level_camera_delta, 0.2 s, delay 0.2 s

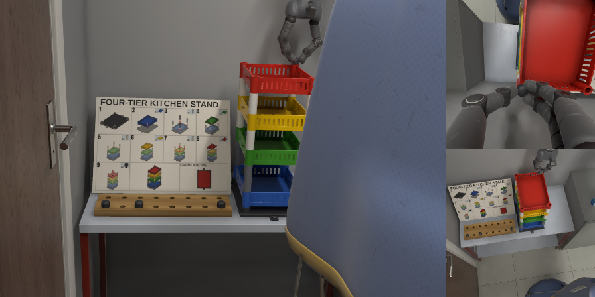R 234 218 1572, -6 100 -1, -99 -6 -9, 9, tips 0 -17 175, 15 15 177, -15 14 177. Camera 641, 2 31 95, 100 -5 0

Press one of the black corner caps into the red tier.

R500509500500500500491t500526488i500477490m500477490
